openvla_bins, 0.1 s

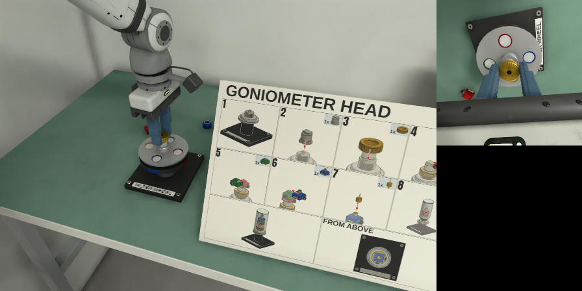R -121 -24 680, 0 78 63, -38 58 -72, 29. Base. Camera 527, 0 -77 -63

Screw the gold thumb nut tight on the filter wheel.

128 128 128 128 162 156 1 128 128 128
